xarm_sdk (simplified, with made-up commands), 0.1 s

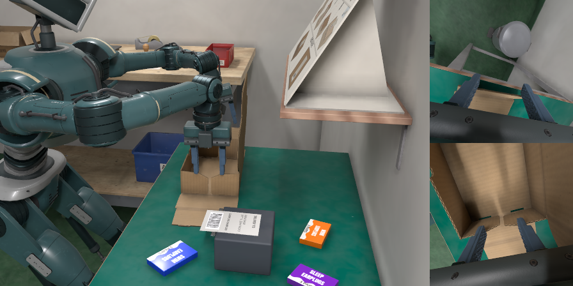R 473 -119 76, 2 1 -100, 100 0 2, 55. L 460 239 68, 23 8 -97, 96 14 24, 72. Base. Camera 630 -1094 568, -13 91 -39, 99 14 -1
right.set_servo_cartesian([472.9, -119.5, 76.0, 178.8, -0.5, 89.9])
right.set_gripper_position(422)
left.set_servo_cartesian([460.1, 239.2, 67.5, 165.9, -2.3, 98.8])
left.set_gripper_position(556)
base.move(0.0, 0.0, 0.0)

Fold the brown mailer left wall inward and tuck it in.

right.set_servo_cartesian([473.4, -120.8, 52.3, 180.2, -0.4, 90.0])
right.set_gripper_position(461)
left.set_servo_cartesian([461.3, 222.9, 72.4, 163.8, 1.1, 100.3])
left.set_gripper_position(560)
base.move(0.0, 0.1, 0.0)
